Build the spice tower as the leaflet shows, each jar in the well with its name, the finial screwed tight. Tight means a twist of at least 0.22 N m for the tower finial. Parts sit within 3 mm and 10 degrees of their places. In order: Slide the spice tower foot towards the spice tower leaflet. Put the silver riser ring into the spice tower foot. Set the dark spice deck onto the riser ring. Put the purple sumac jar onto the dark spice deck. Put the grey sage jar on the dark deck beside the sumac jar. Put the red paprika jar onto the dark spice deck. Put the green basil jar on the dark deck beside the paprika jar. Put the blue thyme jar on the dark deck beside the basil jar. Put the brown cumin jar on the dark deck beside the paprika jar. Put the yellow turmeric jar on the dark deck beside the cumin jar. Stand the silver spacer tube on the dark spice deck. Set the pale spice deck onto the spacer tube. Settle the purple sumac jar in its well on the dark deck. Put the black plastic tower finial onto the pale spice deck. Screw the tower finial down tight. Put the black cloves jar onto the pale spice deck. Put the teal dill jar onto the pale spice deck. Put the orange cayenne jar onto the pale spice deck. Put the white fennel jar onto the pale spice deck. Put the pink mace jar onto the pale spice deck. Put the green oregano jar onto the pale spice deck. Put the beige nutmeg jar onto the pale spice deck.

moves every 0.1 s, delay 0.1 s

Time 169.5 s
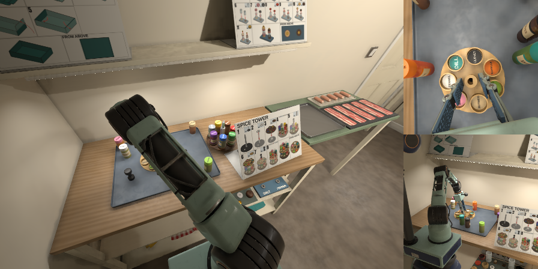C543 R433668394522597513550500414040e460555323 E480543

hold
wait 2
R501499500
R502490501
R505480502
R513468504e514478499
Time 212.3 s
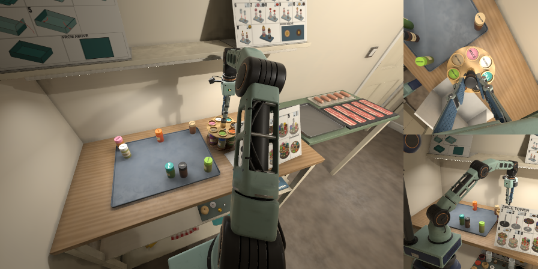C543 R531620427499600500511500599032e533539340 E480543

R499500500499556500500
R499500500499555500500
R499500499500556500500
R499500499500556500500
R499500499500556500500e494500501
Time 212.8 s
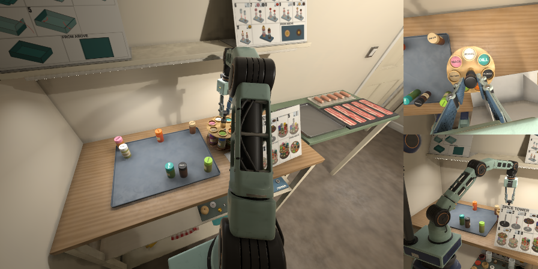C543 R531620427499600501592501539032e527538339 E480543

R499500500499556500500
R499500499500557500500
R499500499500556500500
R499500499500556500500
R499500500500555500500
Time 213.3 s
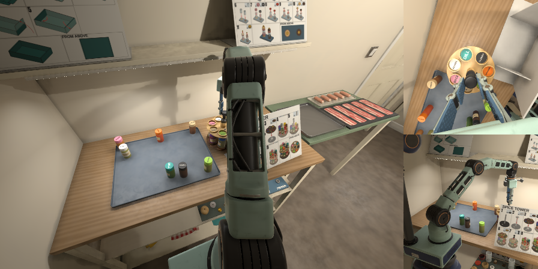C543 R531620427500600501578501437032e522538340 E480543

R499500500500556500500
R499500500500556500500
R499500500500555500500
R499500500500555500500
R499500500500556500500
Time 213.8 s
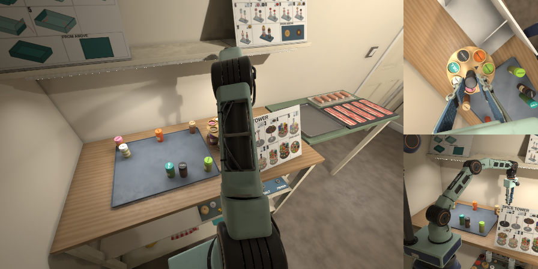C543 R531620427500600501483501401032e517539341 E480543

R499500500500556500500
R499500500500555500500
R499500500500552500500
R499500500500532500500
R499500500500512500500
